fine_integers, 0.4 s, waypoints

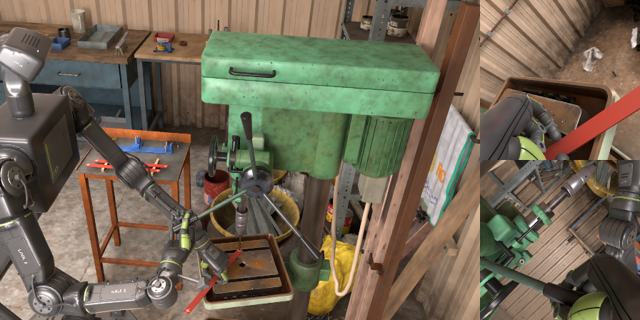R 485 -127 1058, -1 63 78, 22 76 -61, 0, tips 17 52 119, 20 59 125, 4 42 121, -12 47 121, -28 51 109. L 559 -33 696, 1 4 -100, -89 45 1, 7, tips 17 -31 106, 18 -62 109, 6 -45 63, -10 -43 56, -22 -42 51. Base. Camera 634 -1088 1864, -1 84 -54, 100 4 4
48486,-12725,105843,-6749,-872,-2146,0,1654,5242,11929,2016,5935,12524,421,4240,12119,-1203,4688,12056,-2827,5087,10942,55852,-3255,69554,-16321,26440,493,723,1698,-3100,10650,1776,-6162,10854,637,-4484,6279,-978,-4293,5586,-2210,-4192,5058,0,0,0

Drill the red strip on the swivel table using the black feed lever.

48822,-13025,104762,-6854,-909,-2243,0,1895,7391,10673,1976,3978,11723,489,4067,12038,-1207,4804,12052,-2741,5040,10911,55921,-3212,69415,-16345,26429,503,0,1707,-3500,10449,1878,-5410,10499,637,-4485,6318,-989,-4269,5606,-2171,-4159,5123,-2,-2,0
